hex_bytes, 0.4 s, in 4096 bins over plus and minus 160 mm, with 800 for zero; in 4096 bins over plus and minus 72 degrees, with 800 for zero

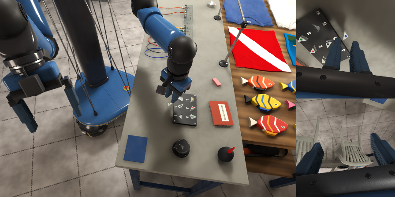R -207 388 201, 23 85 -47, 92 -4 38, 94. L 105 561 386, 1 100 0, -67 1 74, 21. Camera 623, 2 83 56, 100 -3 0

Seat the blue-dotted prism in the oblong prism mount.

7FF80180180080080000082A7FF86F800800800C62
